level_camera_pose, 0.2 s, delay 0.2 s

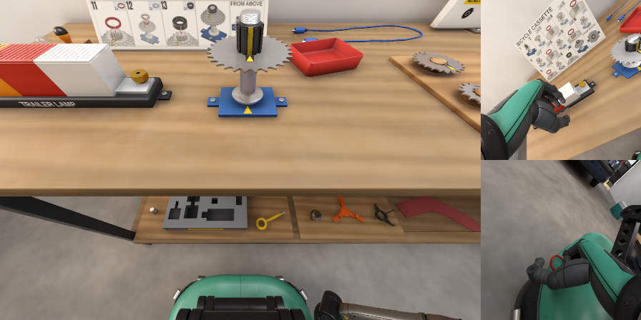R 261 791 -198, 1 100 0, -3 0 -100, 0, tips 68 26 92, 20 36 71, 6 43 74, -10 40 66, -21 39 60. L -235 9 162, -1 100 2, 0 2 -100, 26, tips 15 -26 124, 21 -68 125, 4 -67 125, -12 -68 122, -28 -70 109. Base. Head 0 33. Camera 1066, 0 83 56, 100 0 0
R565698200501600500497500400000t500500500i500500500m500500500r500500500l500500500 L441502291499600502500502400026t500500500i500500500m500500500r500500500l500500500 B500500500 E500500

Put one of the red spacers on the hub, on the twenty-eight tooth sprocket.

R565702201500600500497500400000t501500499i500504494l500500501 Lm500501500
